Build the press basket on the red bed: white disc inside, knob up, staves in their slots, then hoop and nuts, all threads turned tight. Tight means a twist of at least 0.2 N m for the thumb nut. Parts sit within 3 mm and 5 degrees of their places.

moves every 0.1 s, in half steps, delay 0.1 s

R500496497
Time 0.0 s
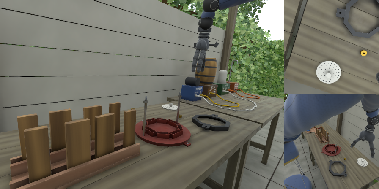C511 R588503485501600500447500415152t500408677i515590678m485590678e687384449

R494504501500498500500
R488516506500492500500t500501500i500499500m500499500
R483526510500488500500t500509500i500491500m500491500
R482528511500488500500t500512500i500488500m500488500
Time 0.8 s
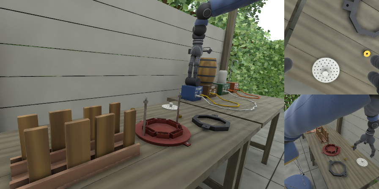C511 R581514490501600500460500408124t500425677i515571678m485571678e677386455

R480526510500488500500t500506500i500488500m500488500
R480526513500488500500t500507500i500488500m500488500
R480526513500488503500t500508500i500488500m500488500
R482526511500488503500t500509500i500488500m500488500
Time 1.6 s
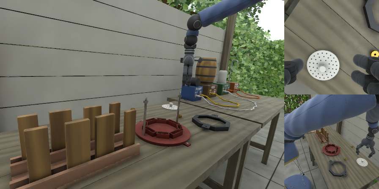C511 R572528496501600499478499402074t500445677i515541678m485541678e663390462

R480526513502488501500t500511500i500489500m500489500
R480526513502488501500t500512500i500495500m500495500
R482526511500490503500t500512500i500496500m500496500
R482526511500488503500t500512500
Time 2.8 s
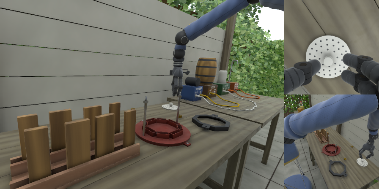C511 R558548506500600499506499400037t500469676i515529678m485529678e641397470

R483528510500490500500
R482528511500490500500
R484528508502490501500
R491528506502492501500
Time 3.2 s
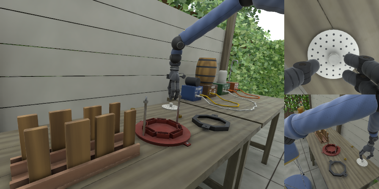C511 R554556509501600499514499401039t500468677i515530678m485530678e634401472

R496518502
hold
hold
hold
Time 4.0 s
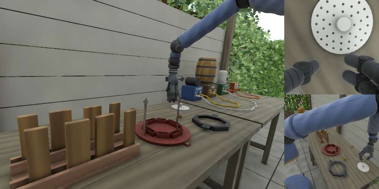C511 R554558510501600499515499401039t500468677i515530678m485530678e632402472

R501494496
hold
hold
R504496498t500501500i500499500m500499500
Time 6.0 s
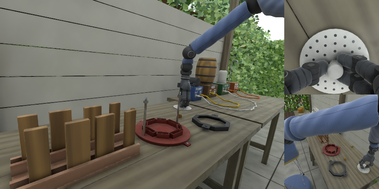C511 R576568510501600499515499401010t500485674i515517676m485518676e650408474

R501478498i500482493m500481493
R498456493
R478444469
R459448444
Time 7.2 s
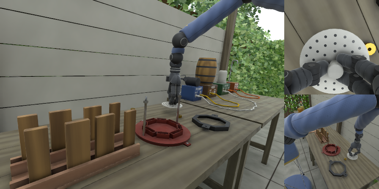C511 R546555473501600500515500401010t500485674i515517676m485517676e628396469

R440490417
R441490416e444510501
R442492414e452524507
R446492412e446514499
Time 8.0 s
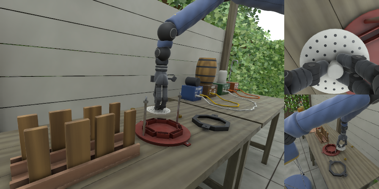C511 R521552434500600500515500401010t500485674i515517676m485517676e601398466

R492492401
R515494404e477514500
R530500417e495536516
R531506436e496532515
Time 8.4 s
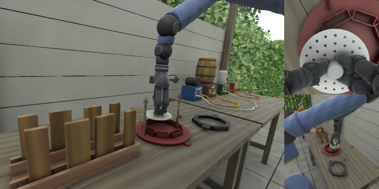C511 R523552414500600500515500401010t500485674i515517676m485517676e593400465

R520516460
R508522479
R503516490
hold
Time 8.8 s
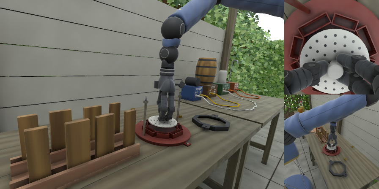C511 R526556408500600500515500401010t500485674i515517676m485517676e590403465

hold
hold
hold
R500508503
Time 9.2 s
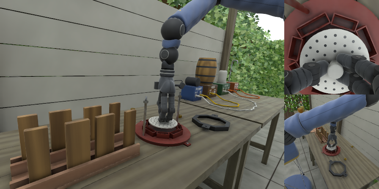C511 R526556408500600500515500401010t500485674i515517676m485517676e590403465

R501520506498500499500
R500524503
R500522500
R500520497
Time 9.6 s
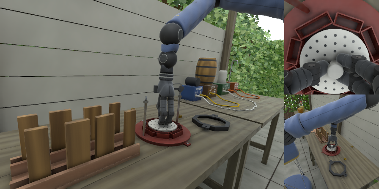C511 R526561410501600499515499401010t500485674i515517676m485517676e588407466

R500520497t500516493i500487495m500486495
R500512497t500506498i500495499m500495499
Rt500499500i500501500m500501500
R502502497t500498500i500502500m500502500
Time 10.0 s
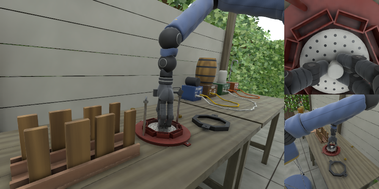C511 R526564409500600499515499401012t500484674i515518676m485518677e587408466

Rt500497500i500503500m500503500
Rt500496500i500504500m500504500
Rt500496500i500504500m500504500
Rt500496501i500504501m500504501
Rt500496501i500504501m500504501
Rt500496501i500504501m500504501
Ri500504501m500504501
R501498498t500490502i500509501m500509501
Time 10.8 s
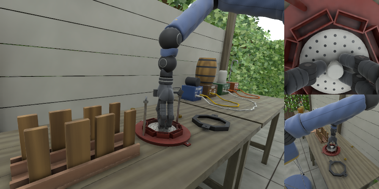C511 R526564410500600499515499401020t500479673i515522676m485522676e587409467

R502484497t500485503i500513502m500512502
R502468497t500485503i500513502m500512502
R501452498502498501500t500494502i500503501m500503501e526478499
R503440502502496501500t500504500i500496500m500496500e537468498
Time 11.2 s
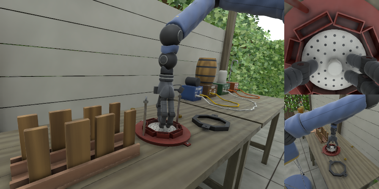C511 R526558410500600499516499401048t500464677i515535678m485534678e590405466

R513424512501488498500t500505500i500496500m500497500e556460499
R520408523501482498500t500508498i500494499m500494499
R524402528500478500500t500503500i500497500m500497500
R526404532500476500500t500504500i500496500m500495500
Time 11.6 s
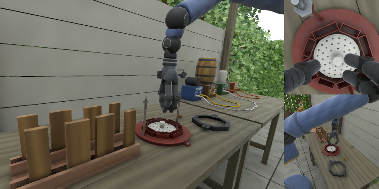C511 R530540415499600499528500404034t500472676i515529678m485528678e606394465

R528408536501474498500t500503501i500496501m500496501e589464494
R532414541501474498500t500504500i500496500m500495500e591474496
R538426549501476498500t500504499i500497499m500497499e596486499
R544440555501476498500t500515495i500489496m500489496e592496501
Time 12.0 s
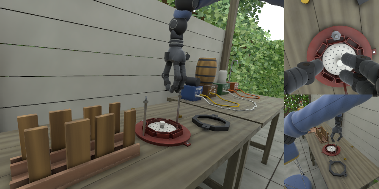C511 R537521424499600499546500411026t500476676i515524678m485523678e628387464

R535464546501482498500t500503499i500497499m500497499e566506505
R523484530503490500500t500507498i500494499m500493499
R510496513503494500500t500492503i500504502m500505502
hold
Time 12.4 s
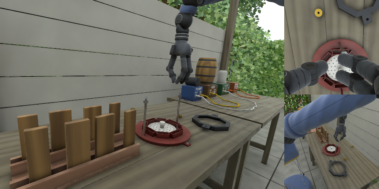C511 R543516432499600499555500416013t500483674i515519676m485518677e639388465

R500498497501500498500
hold
hold
hold
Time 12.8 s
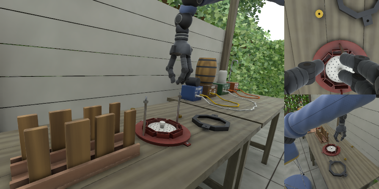C511 R543517432500600500555500416024t500476677i515522678m485523678e638388464

R502498497
R502496497
R501496498
hold
hold
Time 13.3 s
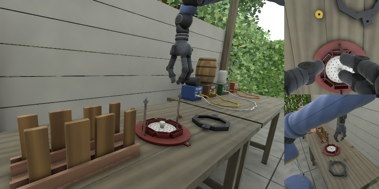C511 R543516432500600500555500416024t500476677i515522678m485523678e638388464

hold
B499506503
B498516508
B496527513
B495537518
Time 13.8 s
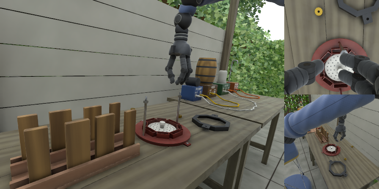C511 R539517427499600499556500417024t500476677i515522678m485523678e631387459

B493546522
B492553525
B491559529
B491561530
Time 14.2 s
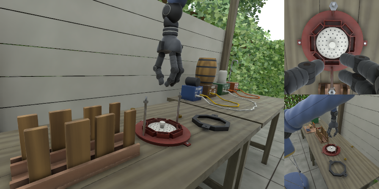C511 R520516400500600500562500421024t500476677i515522678m485523678e609387438

B490564531
B490563531
B491560530
B492555527
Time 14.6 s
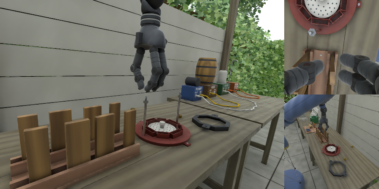C511 R499516364500600500569500428024t500476677i515522678m485523678e585388410

B492548524
B494540520
B496530514
B497520509
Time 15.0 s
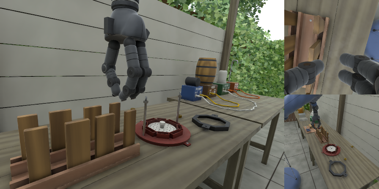C511 R487516337500600500574500433024t500476677i515522678m485523678e570388392

B499509505
hold
hold
hold
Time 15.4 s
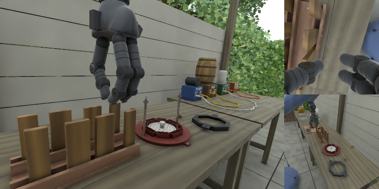C511 R484517333500600500575500434024t500476677i515522678m485523678e568388389

hold
R500472493
R503454502
R511468528
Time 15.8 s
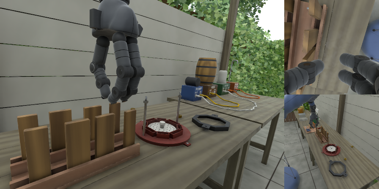C511 R484513333500600500575500434024t500476677i515522678m485523678e571386388

R518498556
R521528576500502500500e545548536
R521550578e538560539
R522556574503502500500e534558535
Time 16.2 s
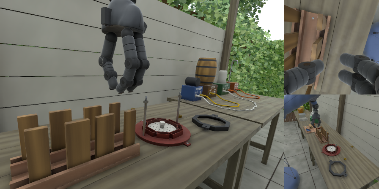C511 R488515346500600499574500433024t500476677i515522678m485523678e581394395

R521552568e530554530
R514540548
R510530527
R506514509
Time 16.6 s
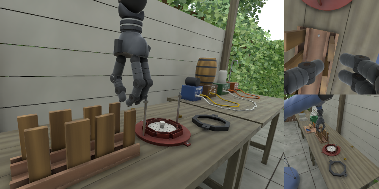C511 R492526360500600499574500433024t500476677i515522678m485523678e586403400

R503502500
hold
hold
hold
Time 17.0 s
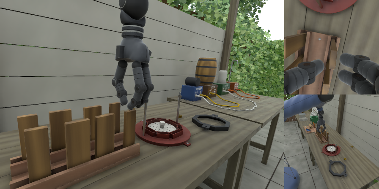C511 R492528361500600500574500433024t500476677i515522678m485523678e586403400

hold
R500496497
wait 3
R501514498501504498500t500502499i500499500m500499500
R502530497500508497500t500507498i500496499m500496499
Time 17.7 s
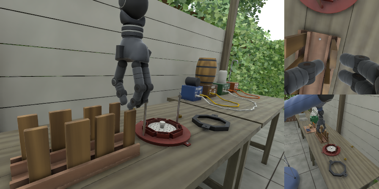C511 R492528361500600500574500432024t500476677i515522678m485523678e584403400

R502536497500506497500t500503499i500499500m500499500
R503534500500504500500t500507498i500495499m500495499
R501528498t500502501i500497501m500497501
R502522497i500497501m500497501
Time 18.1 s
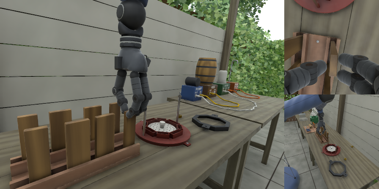C511 R492536361501600500571499429014t500482675i515519677m485519677e581406401

R502512497t500501502i500497501m500497501
Rt500503501i500495500m500495500
Rt500499500i500495500m500494500
R502492497t500506497i500495498m500495498
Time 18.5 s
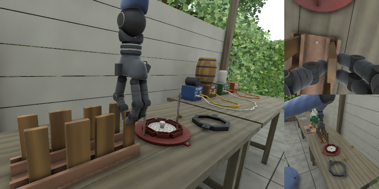C511 R492539361501600500571499429011t500483677i515516679m485516679e581406401

R501474498t500518492i500488495m500488495
R503450500t500528486i500482491m500482491e520492497
R511432506501496498500t500528485i500480490m500480490e536492499
R525428516501490498500t500528485i500479490m500479490e552496501
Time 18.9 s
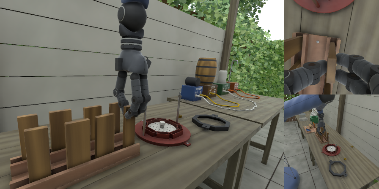C511 R493532361501600500571499429007t500484676i515514678m485514678e586404400

R548454539500482500500t500527486
R570484557498474499500
R575500564500472497500
R573500562501474496500
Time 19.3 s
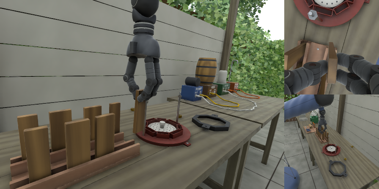C511 R504524371501600499581499441007t500485676i515514678m485514678e606414404

R561498548502478497500
R545498534502482497500e552542507
R538498529502484497500e540514497
R538498529502486497500e539498492
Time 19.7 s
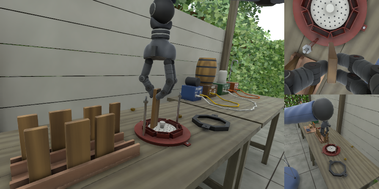C511 R516525382502600499589498455007t500485676i515514678m485514678e619423406

R540498530501486498500e538494489
R540496530501486498500e540486487
R538496529501486498500e536472482
R537498530501486498500e532458477
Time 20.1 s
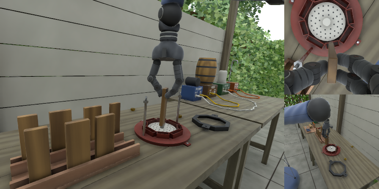C511 R525525389503600499594497465007t500485676i515514678m485514678e628419402

R542498534501484498500e531440468
R555496544498480499500e536416455
R564496551498478499500e542426454
R563500550500478500500e531432456
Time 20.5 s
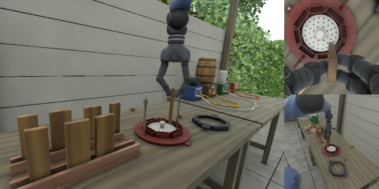C511 R535525399505600499598495479007t500485676i515514678m485514678e636403393

R553508542500480500500e515442464
R532516527501488498500e504474485
R512526507e498508506
R503520500
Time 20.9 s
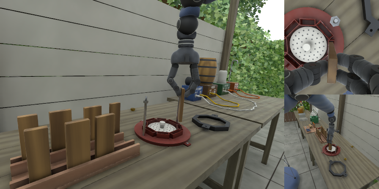C511 R544528407505600499599495490007t500485676i515514678m485514678e638397389

hold
R501496496
hold
hold
